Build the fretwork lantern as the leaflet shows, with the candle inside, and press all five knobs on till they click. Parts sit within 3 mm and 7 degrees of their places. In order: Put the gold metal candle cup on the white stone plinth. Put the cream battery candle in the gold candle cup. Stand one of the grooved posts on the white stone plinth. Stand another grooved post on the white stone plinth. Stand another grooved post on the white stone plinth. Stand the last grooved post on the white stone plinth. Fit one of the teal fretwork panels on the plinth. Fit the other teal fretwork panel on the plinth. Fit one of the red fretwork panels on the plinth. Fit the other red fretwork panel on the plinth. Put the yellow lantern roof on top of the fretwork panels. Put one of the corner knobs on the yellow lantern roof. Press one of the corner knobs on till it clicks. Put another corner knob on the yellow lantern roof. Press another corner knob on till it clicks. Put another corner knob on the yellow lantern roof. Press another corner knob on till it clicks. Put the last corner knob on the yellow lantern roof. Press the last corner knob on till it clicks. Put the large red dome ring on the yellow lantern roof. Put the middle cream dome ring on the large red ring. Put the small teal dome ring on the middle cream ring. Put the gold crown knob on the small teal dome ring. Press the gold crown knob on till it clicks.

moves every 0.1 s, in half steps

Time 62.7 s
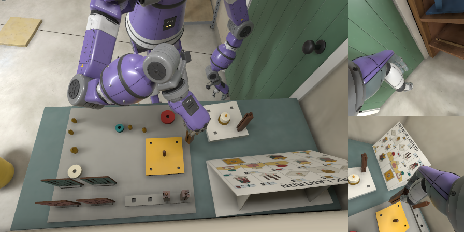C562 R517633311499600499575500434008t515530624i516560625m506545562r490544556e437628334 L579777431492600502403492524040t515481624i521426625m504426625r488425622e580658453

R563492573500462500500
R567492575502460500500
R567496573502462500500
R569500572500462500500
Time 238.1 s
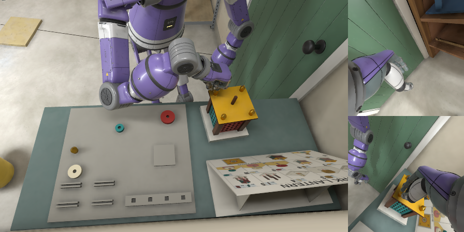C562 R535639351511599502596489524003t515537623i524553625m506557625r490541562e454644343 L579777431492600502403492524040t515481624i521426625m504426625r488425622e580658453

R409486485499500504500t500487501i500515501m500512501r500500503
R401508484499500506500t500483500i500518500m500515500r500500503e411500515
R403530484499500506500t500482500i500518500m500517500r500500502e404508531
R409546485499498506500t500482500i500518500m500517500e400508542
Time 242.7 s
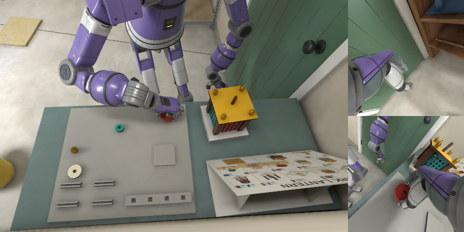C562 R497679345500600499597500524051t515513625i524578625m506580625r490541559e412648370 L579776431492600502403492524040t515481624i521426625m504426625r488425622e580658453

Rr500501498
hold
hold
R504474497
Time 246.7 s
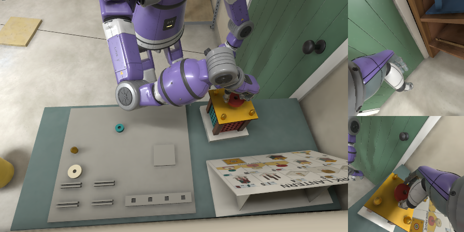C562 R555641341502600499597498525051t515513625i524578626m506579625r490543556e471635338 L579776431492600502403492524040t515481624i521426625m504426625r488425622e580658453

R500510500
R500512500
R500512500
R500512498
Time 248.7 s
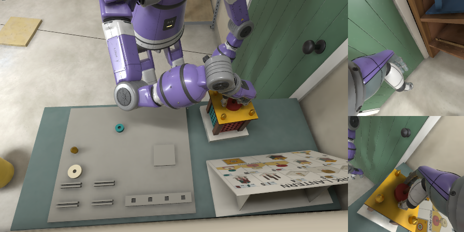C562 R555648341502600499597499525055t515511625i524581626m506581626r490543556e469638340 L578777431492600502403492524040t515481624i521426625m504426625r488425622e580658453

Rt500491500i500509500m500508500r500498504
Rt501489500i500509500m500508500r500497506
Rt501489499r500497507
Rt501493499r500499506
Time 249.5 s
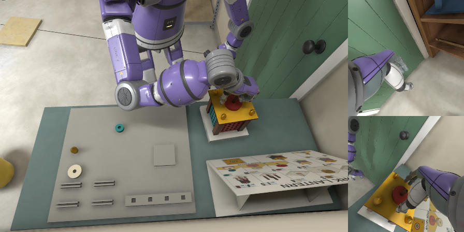C562 R554641341502600499597499524074t515501625i524591626m506590626r490540565e471635338 L579777431492600502403492524040t515481624i521426625m504426625r488425622e580658453

R445440480500506500500
R419472469500508500500
R399498461500510502500
R397510461500510502500
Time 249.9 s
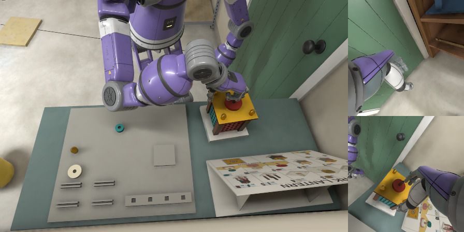C562 R539633335502600499598499519072t515503624i524591626m506590626r490540566e459633335 L579777431492600502403492524040t515481624i521426625m504426625r488425622e580658453

R397516461500512502500
R399520461500512502500
R399522461502510502500
R399522461502510500500e406506532
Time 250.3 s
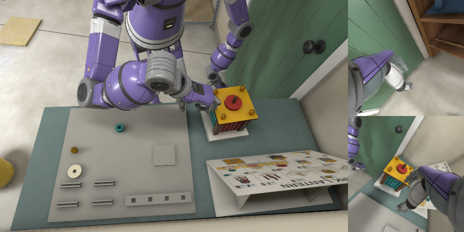C562 R518637327501600499599499511072t515503624i524591626m506590626r490540566e438634338 L579776431492600502403492524040t515481624i521426625m504426625r488425622e580658453

R396524459500510500500e406504539
R397526461500510502500
R399526461500510502500
R399526461500512502500
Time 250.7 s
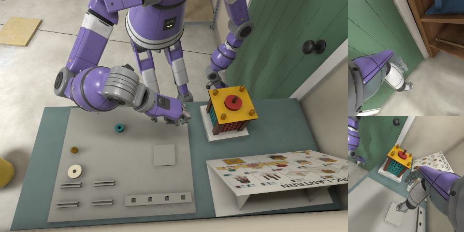C562 R496642319501600499600499503072t515503624i524591626m506590626r490540566e419634347 L579776431492600502403492524040t515481624i521426625m504426625r488425622e580658453

R399528462500512502500
R397530461500510502500e434488549
R401528462500510502500e448492547
R401528462500510502500e457492543
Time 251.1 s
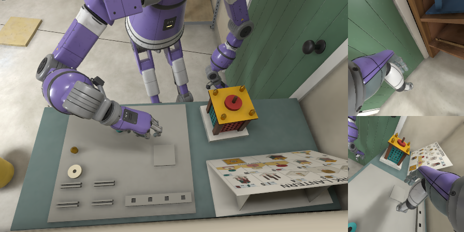C562 R475648311501600500600499495072t515503624i524591626m506590626r490540566e405631357 L578777431492600502403492524040t515481624i521426625m504426625r488425622e580658453

R401530462500510502500
R399534461500512502500
R401534462500512502500
R401532462500510502500
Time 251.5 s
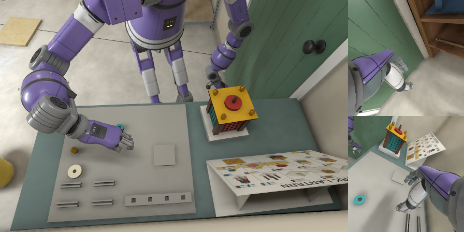C562 R454654303501600500599499487072t515503624i524591626m506590626r490540566e398630365 L579777431492600502403492524040t515481624i521426625m504426625r488425622e580658453

R401534462500510502500
R401536462500510502500
R403538462498512502500
R403540462498512502500
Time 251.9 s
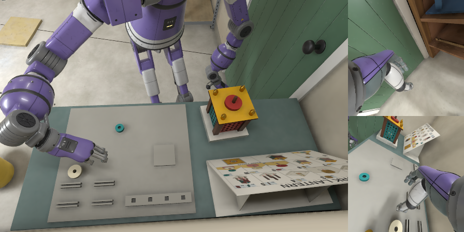C562 R433662295501600500598499480072t515503624i524591626m506590626r490540566e396629367 L579777431492600502403492524040t515481624i521426625m504426625r488425622e580658453

R408542465500510502500
R416542467500510502500
R436542474
R458538482498504502500
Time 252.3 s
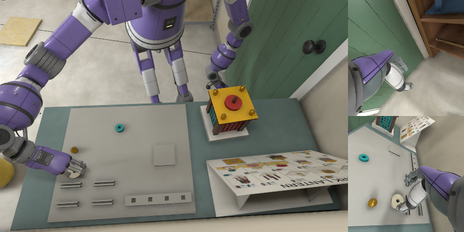C562 R416670289501600500596499473072t515503624i524591626m506590626r490540566e397627364 L579776431492600502403492524040t515481624i521426625m504426625r488425622e580658453

R478528490
R491514496
hold
hold
hold
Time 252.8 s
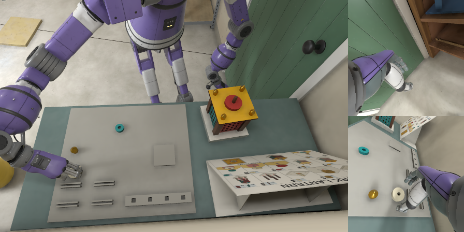C562 R412674287500600499596500473072t515503624i524591626m506590626r490540566e398628363 L579776431492600502403492524040t515481624i521426625m504426625r488425622e580658453

R509514502t500505500i499497500m500495500
R515528503
R513540504502502500500m500495500
R504538501t499503500i500497500
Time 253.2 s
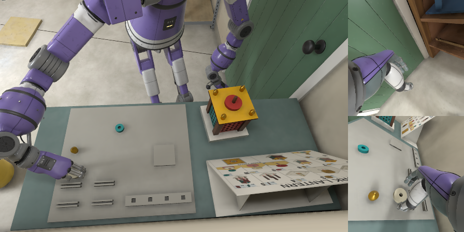C562 R414679288500600500596500472064t516508624i523588626m506585626r490540566e399630363 L579777431492600502403492524040t515481624i521426625m504426625r488425622e580658453

R502534500
R502524500i500497500
R500512500t500502500i500501500m500498500
Rt501507500i500499500m500496499r500500499
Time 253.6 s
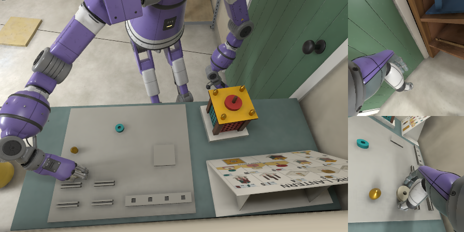C562 R415684288500600500596500472060t515510624i523585626m506584626r490540566e400632363 L579777431492600502403492524040t515481624i521426625m504426625r488425622e580658453

Rt501500500i500501500m501500500r500500501
R500500500t500498500i500498500r500500501
Rt500502500i500499499m500497500
Ri500497500m500495500
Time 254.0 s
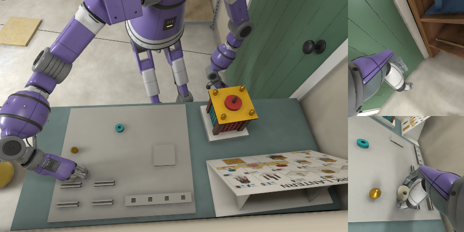C562 R415684288500600500596500472055t515513625i523584625m506581625r490540566e400632363 L579777431492600502403492524040t515481624i521426625m504426625r488425622e580658453

Rt500504500i500496500m500495500
Rt500504500i500495500m500495500
Rt500504500i500495500m500495500
Rt500504500i500495500m500495500
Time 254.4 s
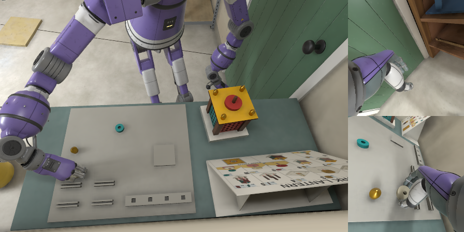C562 R415684288500600500596500472045t516517625i523578626m506575626r490540566e400632363 L579777431492600502403492524040t515481624i521426625m504426625r488425622e580658453

Rt499499500i500495500m500499500
Ri500495500
Ri500495500
Ri500495500
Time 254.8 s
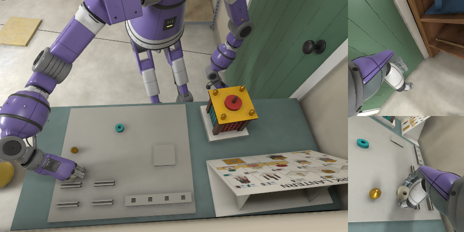C562 R415684288500600500596500472044t515515625i523572626m506575626r490540566e400632363 L579777431492600502403492524040t515481624i521426625m504426625r488425622e580658453

Ri500494500
Rt501505499i500499499m500498499r500500499
Rt501511499i500498499m500496499r500500498
Rt501515498i499496499m500494499r500500497
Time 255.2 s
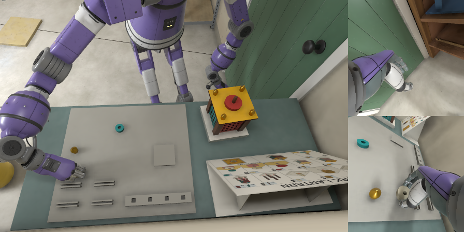C562 R415684288500600500596500472041t515517624i524572625m506574625r490540565e400632363 L579777431492600502403492524040t515481624i521426625m504426625r488425622e580658453

Rt501512499i499494499r500500497
R500494500t501512498i499492498m500493498r500500497
R500486500t501508499i500494499m500495499r500500497
R500474500r500500497
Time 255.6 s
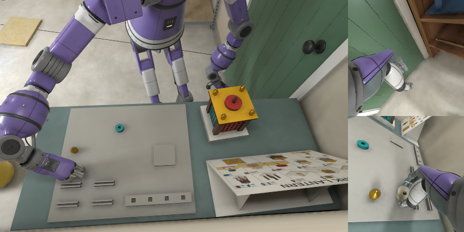C562 R415682288500600500596500472040t515517624i524571625m507573625r490540561e400631363 L579777431492600502403492524040t515481624i521426625m504426625r488425622e580658453

R500466500r500501497
R500476500i499495499r500501497
R500490500
hold
Rt500509499r500501499
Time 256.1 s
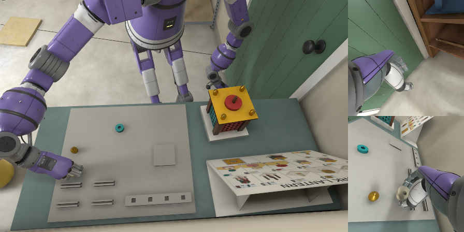C562 R415678288500600500596500472041t515517624i524571625m507573625r490541558e399630363 L579777431492600502403492524040t515481624i521426625m504426625r488425622e580658453

R504498501
R522488508
R544478516
R568468526
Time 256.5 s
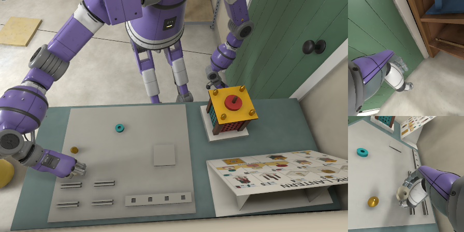C562 R419676289500600500596500472041t515517624i524571625m507573625r490542557e398631365 L578776431492600502403492524040t515481624i521426625m504426625r488425622e580658453

R586464534
R593464537t501510499r500501499
R595464537t501512498i499494499m500495498
R597464538500500498500t501513498m500494498
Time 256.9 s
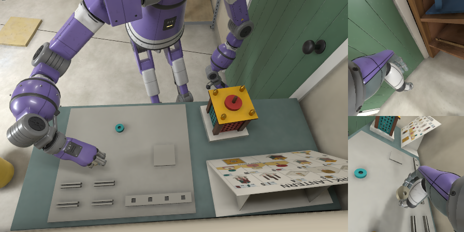C562 R438668297499600500596501472040t515517624i524571625m507573625r490543556e397633370 L579776431492600502403492524040t515481624i521426625m504426625r488425622e580658453

R597464538
R599464538i499493499
R599464536
R597466536500500498500
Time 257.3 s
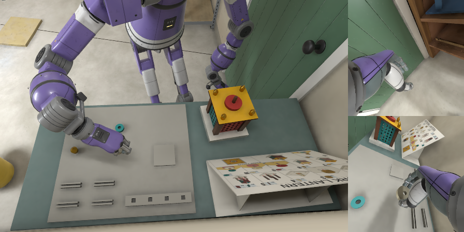C562 R458661304500600500596500472040t515517624i524571626m507573625r490543556e399634369 L579777431492600502403492524040t515481624i521426625m504426625r488425622e580658453

R597466538e523508473
R597466538t501511499i499494499m500495499e532510465
R599466538t501512498e539510458
R597466536e548512454
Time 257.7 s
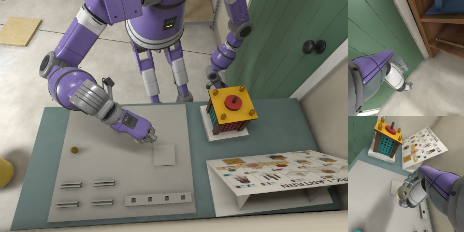C562 R478654312500600499596500472040t515517624i524571626m507573625r490543556e405636361 L579777431492600502403492524040t515481624i521426625m504426625r488425622e580658453

R599466538t501511499
R599466538498498498500t501509499i500495499
R597468538t501510499i500494499
R599468538t501510499i499495499m500496499
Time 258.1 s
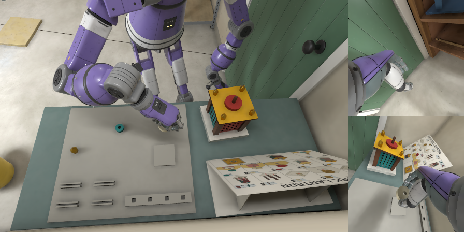C562 R499647320500600498596500472040t515517625i524571626m507573625r490543556e418638351 L579776431492600502403492524040t515481624i521426625m504426625r488425622e580658453

R599468538t501511499i499494499m499495499
R599468538t501512498e606508459
R599470538t501511499
R601470539t501509499i499495499m500496499
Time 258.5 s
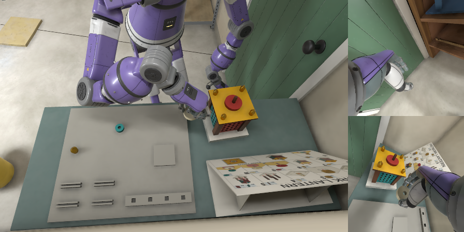C562 R520640328500600498596499472040t515517625i524571626m506573625r490543556e440640342 L579776431492600502403492524040t515481624i521426625m504426625r488425622e580658453

R599472538
R599472540e599476475
R597476538e587466477
R592482535498500498500e583470488
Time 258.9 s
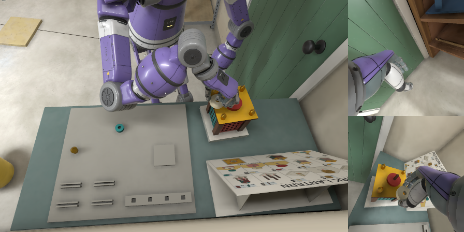C562 R540635336500600498596500472040t515517625i523571626m506573625r490543556e461635336 L578777431492600502403492524040t515481624i521426625m504426625r488425622e580658453

R581488531t500511498m500495498
R564500526t500512498i500493498
R542508516e529492501
R520510508t500511499i499494499e507492497
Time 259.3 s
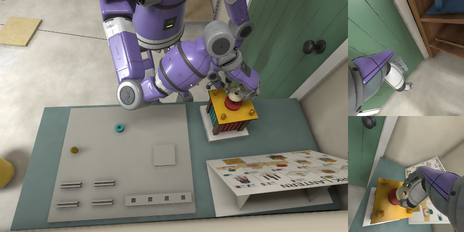C562 R554634341500600497596499473040t514517624i524571625m506572625r490543556e473632336 L578777431492600502403492524040t515481624i521426625m504426625r488425622e580658453

Rt501509498i499495499m501496499
Rt501509499m501497500
Ri499495499
hold
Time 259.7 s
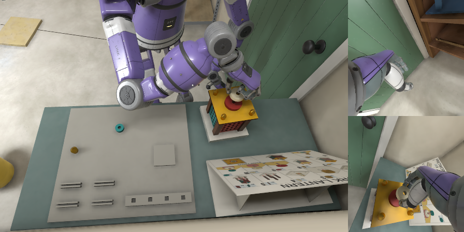C562 R555635342500600497596499472040t514517624i524571625m507573625r490543556e473631336 L579776431492600502403492524040t515481624i521426625m504426625r488425622e580658453

R500502498
R502506498
R502508498
R500508500
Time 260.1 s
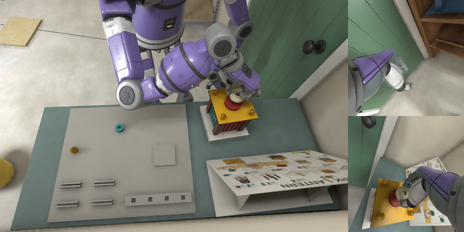C562 R555636341501600497596499472040t514517624i524571625m507573625r490543556e472632336 L579777431492600502403492524040t515481624i521426625m504426625r488425622e580658453

R500506500
R500506500
R500510500
R500512500
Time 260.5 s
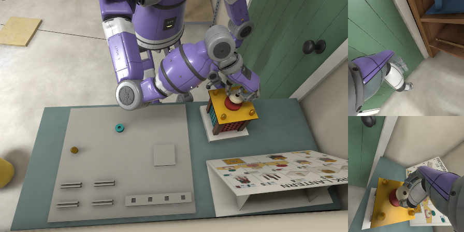C562 R555637341501600497596499472040t514517624i524571625m507573625r490543556e472633337 L579776431492600502403492524040t515481624i521426625m504426625r488425622e580658453

R500512500
R500512500
R500512500
R500512500
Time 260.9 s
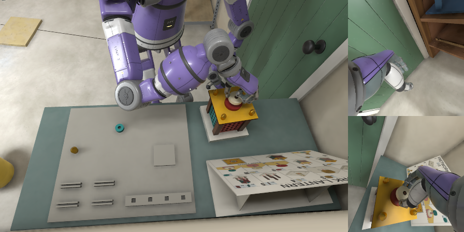C562 R555640341500600497596499472040t514517624i524571625m507573625r490543556e471634337 L579777431492600502403492524040t515481624i521426625m504426625r488425622e580658453

R500512500t502509499m500496498
R500512500
R500512500
R500514500
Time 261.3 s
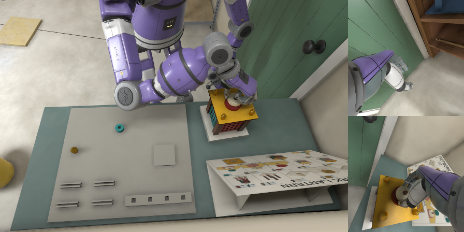C562 R555642341501600497596499472040t515517625i524571625m507572625r490543556e470635338 L579777431492600502403492524040t515481624i521426625m504426625r488425622e580658453

R500512500
R500510500
R500506500
hold
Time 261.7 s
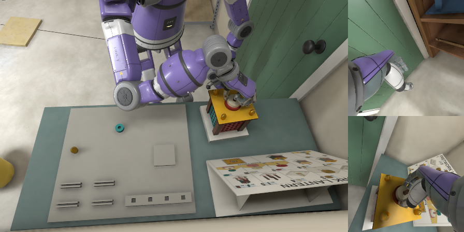C562 R555644341501600497596499472040t515517625i524571625m507572624r490543556e469636338 L579776431492600502403492524040t515481624i521426625m504426625r488425622e580658453

R500502500
hold
hold
hold
Rt500505500i500498500m500498500
